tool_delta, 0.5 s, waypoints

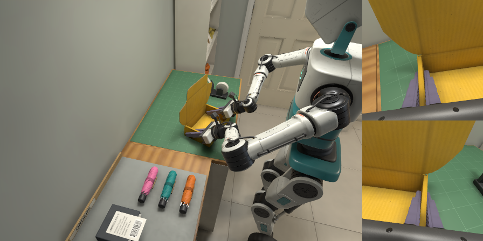R 177 828 1023, -69 55 47, 56 0 83, 10. L 51 825 838, -70 54 47, 56 1 83, 10. Base. Camera 851, 1 66 75, 100 -1 0

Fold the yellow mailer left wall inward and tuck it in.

R488502508499508500530 L484503510499506500540 B500500500
